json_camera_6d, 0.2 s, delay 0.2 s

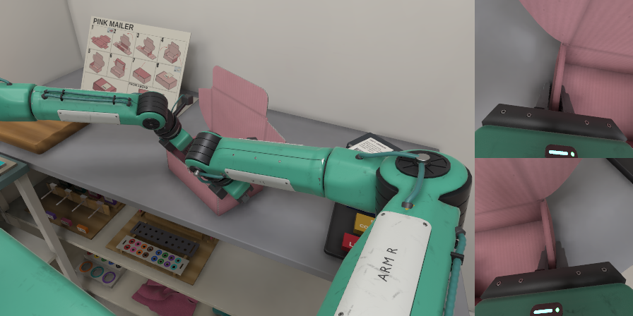R 12 96 782, 35 50 80, 65 49 -59, 9. L -133 -16 913, 34 47 81, 65 51 -57, 18. Base. Camera 1423, 4 -79 -61
{"right": {"position": [0.012, 0.096, 0.782], "rotation": [0.678, -0.719, 0.151, 0.647, 0.487, -0.586], "gripper": 0.009}, "left": {"position": [-0.133, -0.016, 0.913], "rotation": [0.679, -0.722, 0.130, 0.648, 0.507, -0.568], "gripper": 0.018}, "base": [0.000, 0.000, 0.000]}

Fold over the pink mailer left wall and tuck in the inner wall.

{"right": {"position": [0.015, 0.101, 0.789], "rotation": [0.664, -0.739, 0.113, 0.643, 0.486, -0.592], "gripper": 0.000}, "left": {"position": [-0.133, -0.006, 0.925], "rotation": [0.684, -0.723, 0.096, 0.647, 0.542, -0.537], "gripper": 0.024}, "base": [0.000, 0.000, 0.000]}
